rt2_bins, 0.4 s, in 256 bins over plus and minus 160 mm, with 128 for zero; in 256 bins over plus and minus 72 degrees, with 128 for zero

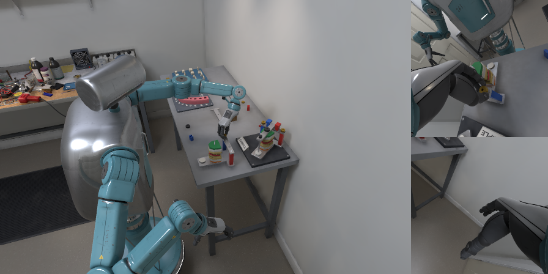R 318 -395 112, -9 0 -100, 100 0 -9, 96, tips 15 -12 123, 21 106 124, 4 106 125. L 545 117 117, 0 0 -100, 77 64 -1, 15, tips 16 -31 124, 24 -61 125, 6 -61 125. Base. Camera 200 -837 963, 19 74 -65, 96 -28 -4

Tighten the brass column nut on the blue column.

0 128 128 128 128 128 128 0 128 128 128 128 128 128 128 128 128 128 128 132 128 128 131 196 128 131 128 128 124 128 128 124 128 128 128 128
